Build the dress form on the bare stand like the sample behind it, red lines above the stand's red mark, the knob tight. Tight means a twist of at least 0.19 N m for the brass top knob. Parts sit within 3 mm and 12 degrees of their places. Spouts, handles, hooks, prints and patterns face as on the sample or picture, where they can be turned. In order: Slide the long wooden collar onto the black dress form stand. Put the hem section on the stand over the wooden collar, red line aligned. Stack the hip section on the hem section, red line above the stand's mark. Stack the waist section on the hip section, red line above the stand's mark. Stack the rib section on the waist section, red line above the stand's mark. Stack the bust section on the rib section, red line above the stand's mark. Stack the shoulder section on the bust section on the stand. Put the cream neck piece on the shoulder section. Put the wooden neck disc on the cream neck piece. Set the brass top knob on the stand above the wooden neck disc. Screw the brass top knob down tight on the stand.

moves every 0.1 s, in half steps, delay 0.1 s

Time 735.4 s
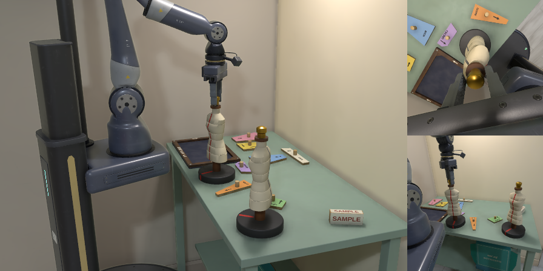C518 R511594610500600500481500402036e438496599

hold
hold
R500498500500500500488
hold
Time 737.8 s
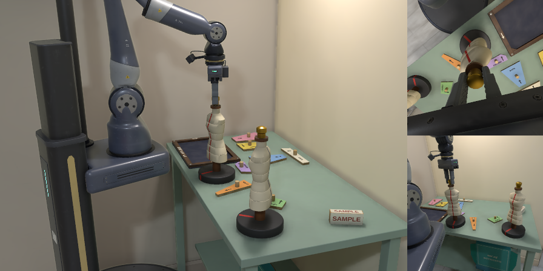C518 R510594611499600500522500598027e438496599

R506500499500610500500
R504500498498610499500
R504500498498612499500
R504500498498614499500
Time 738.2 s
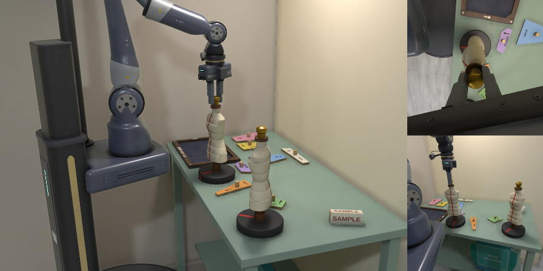C518 R510594611499600500586500551027e438496599

R503500497498612499500
R503500497500610500500
R503500497500612500500
R503500497500612500500
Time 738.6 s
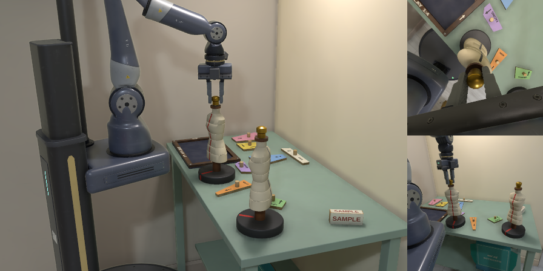C518 R510594611500600500596500472027e438496598

R501500496499614502500
R500500497499610502500
R500500497500604500500
R500500497500566500500
